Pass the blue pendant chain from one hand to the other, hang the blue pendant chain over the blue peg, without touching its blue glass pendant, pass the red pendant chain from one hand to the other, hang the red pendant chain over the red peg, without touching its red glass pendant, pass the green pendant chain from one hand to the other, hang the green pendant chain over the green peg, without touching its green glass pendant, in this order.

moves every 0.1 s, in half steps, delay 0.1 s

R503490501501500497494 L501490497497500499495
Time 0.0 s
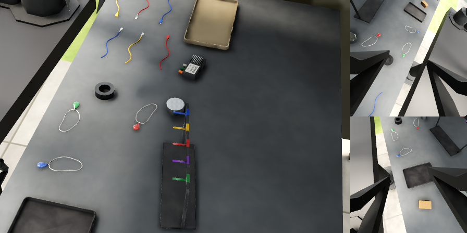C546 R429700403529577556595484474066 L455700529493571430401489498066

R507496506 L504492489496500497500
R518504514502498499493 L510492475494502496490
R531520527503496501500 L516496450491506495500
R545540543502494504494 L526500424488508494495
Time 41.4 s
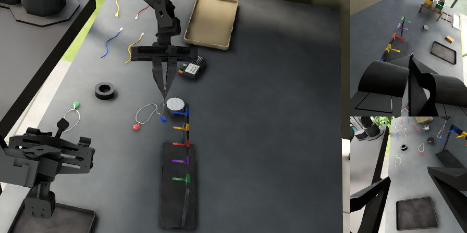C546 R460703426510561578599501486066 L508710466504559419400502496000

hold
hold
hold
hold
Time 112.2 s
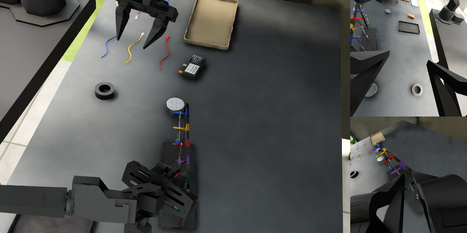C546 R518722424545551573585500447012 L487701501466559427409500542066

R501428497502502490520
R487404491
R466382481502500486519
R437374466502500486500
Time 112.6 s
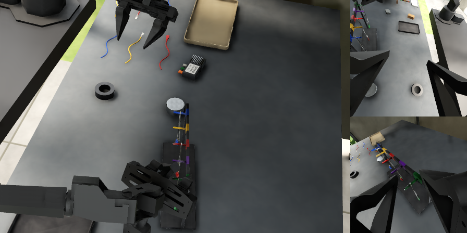C546 R517721423545552573585501447052 L487701501466559427409500542066

R412378451502500486509
R394394440
R385406435
R394416444502502490500
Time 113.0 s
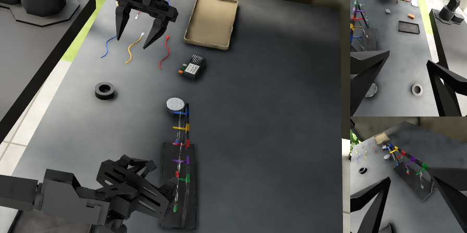C546 R504713417545551573585499448066 L487701501466559427409500542066

R411424454503500492500
R439432469
hold
R481446493502500490500
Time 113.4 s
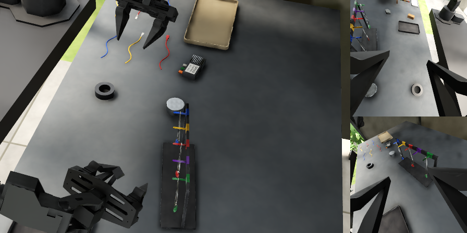C546 R492710410545551573585500448066 L487701501466559427409500542066

hold
hold
R496446500
hold
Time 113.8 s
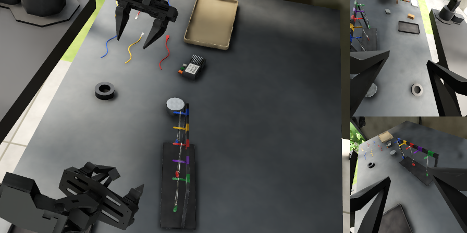C546 R490710409544551574585501448066 L487701501466559427409500542066

hold
hold
hold
hold
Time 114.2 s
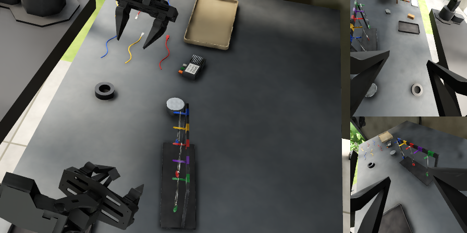C546 R490710409544551574585501448066 L487701501466559427409500542066

hold
hold
hold
hold
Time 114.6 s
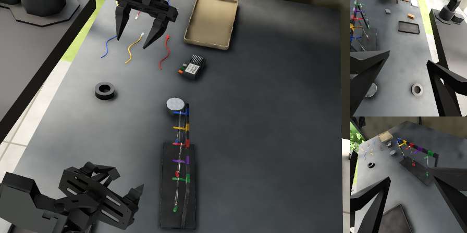C546 R490710409544551574585501448066 L487701501466559427409500542066

done
